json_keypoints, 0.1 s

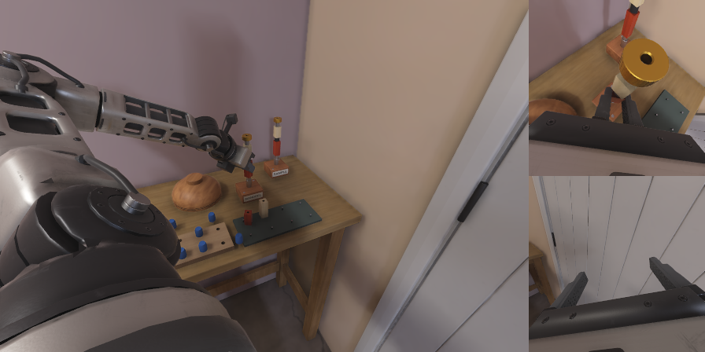R 338 -377 381, 92 35 -18, 39 -81 43, 110. L 386 586 109, 62 24 -74, 37 -93 1, 19. Base. Head 55 33. Camera 91 73 465, 48 69 -55, 82 -57 0
{"right": {"points": [228.1, -418.8, 402.5, 312.9, -324.3, 352.7, 363.9, -430.1, 408.4]}, "left": {"points": [311.0, 556.1, 198.0, 393.1, 567.6, 109.2, 378.8, 603.5, 109.0]}, "base": [0.0, 0.0, 0.000], "head": [0.962, 0.583]}

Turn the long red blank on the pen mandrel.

{"right": {"points": [228.1, -418.7, 402.5, 312.9, -324.2, 352.7, 364.0, -429.9, 408.4]}, "left": {"points": [308.3, 564.4, 197.1, 390.5, 570.0, 108.2, 380.9, 602.8, 108.0]}, "base": [-0.2, 0.0, 0.000]}
